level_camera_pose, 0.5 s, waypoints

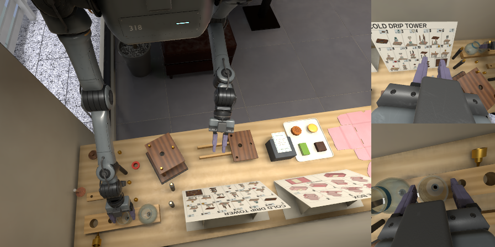R -277 1055 22, 8 87 -49, -99 0 -15, 77. L 136 807 269, -7 59 -80, -99 5 12, 26. Base. Camera 1164, 0 90 43, 100 0 0
R431764255508587451401500485077 L534702317493559420401505512026 B500500500

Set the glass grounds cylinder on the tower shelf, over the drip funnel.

R431763255508587451401500485047 B500501500
